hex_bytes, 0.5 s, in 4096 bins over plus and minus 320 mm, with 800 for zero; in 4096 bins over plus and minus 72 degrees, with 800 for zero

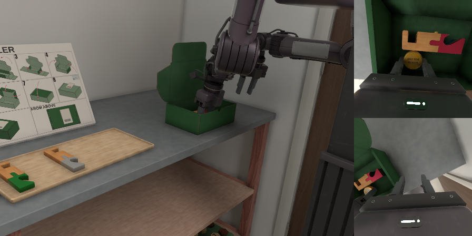R 296 306 1300, -15 97 19, 91 7 40, 44. L 126 390 1145, -14 98 12, 66 0 75, 47. Base. Camera 422, 2 32 95, 100 -8 0

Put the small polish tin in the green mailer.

8008008008008008009A07F17FE8458047FE8017A3800800800
